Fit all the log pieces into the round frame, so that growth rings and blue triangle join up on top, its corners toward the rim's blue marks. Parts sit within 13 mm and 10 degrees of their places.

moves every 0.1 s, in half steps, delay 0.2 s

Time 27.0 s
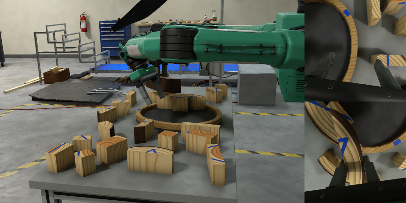C516 R507584606500600500434500424033e571538677 L498587546537590475440502420082e517527477

R534498370498470499500 L443500425523586516500
R536498371499468502500 L446500427527586512500e530504416
R537498373499468502500 L447502428528584507500
R536498377500470500500 L451500434529580503500
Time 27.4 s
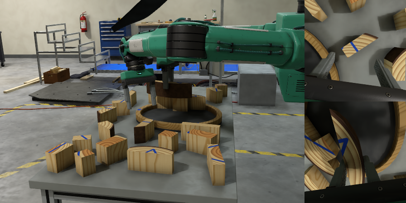C516 R514584579500600500453500412033e561538662 L485588530508597476405501469082e521525462

R533498387498472499500 L457500439526574500500
R526496408498476499500 L464498450521564499500
R522496432499482502500 L475496464515548497500
R514496457499490502500 L488496480510530498500
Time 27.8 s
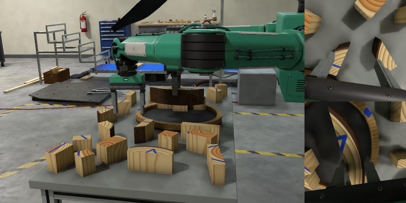C516 R520584554500600500473500404033e554538643 L474588516499600494403500525082e528528445

L495496493504514498500
hold
hold
hold
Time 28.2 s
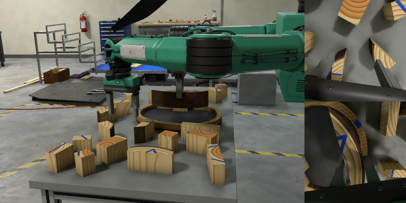C516 R522584547500600500479500402033e551537635 L471588512500600500410500543082e531530440

hold
hold
R503498503
hold
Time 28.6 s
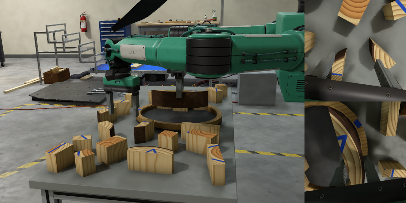C516 R522584547500600500479500402033e551537635 L471588512500600500410500543082e531530440

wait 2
R500508503501500498500
R496522505503502497500
R497542503
R500558503
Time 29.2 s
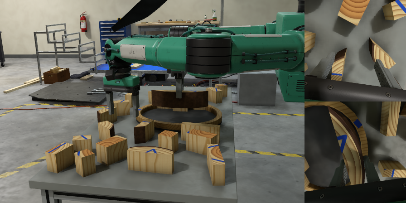C516 R522584547500600500479500402033e551538635 L471588512500600500409500543082e531530440

R503562503
R503556503
R503540500
R500528497
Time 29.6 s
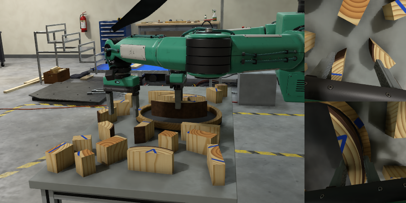C516 R522596547501600501478501402033e552544635 L471588512500600500409500543082e531530440

R498516496
R498510496
R498506499
R502506501500500500500
